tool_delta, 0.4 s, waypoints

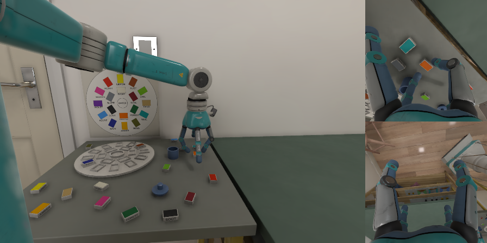R 512 -10 -248, 0 100 0, -66 0 75, 126, tips 0 -73 123, 72 0 123, 0 72 123, -72 0 123. L 42 220 495, 0 100 0, 100 0 1, 33, tips 0 23 123, 96 0 108, 0 -23 124, -96 0 109. Base. Head 49 15. Camera 245, 0 25 97, 100 0 0

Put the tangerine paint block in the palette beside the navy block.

R500500500 L500500513500500501485t500492500i500500500m500509500r499500500 B500500500
